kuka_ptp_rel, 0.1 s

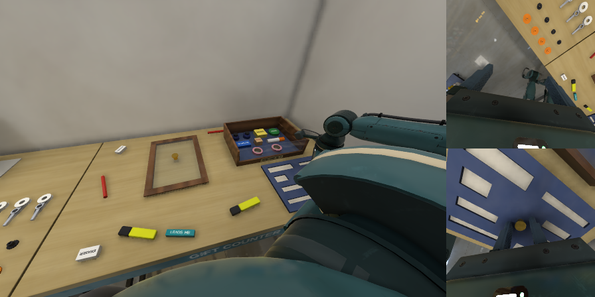R joints 81 126 -94 125 88 -78 -22, 178 -518 25, 0 0 -100, 36 -93 0, 36. L joints 148 62 -129 82 112 -107 27, 425 445 287, 0 0 -100, 22 -98 0, 110. Torso joints 297. Base. Head -38 39. Camera 96 -53 435, 61 -48 -64, -62 -78 0

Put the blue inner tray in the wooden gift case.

R: GRIP(14.6)
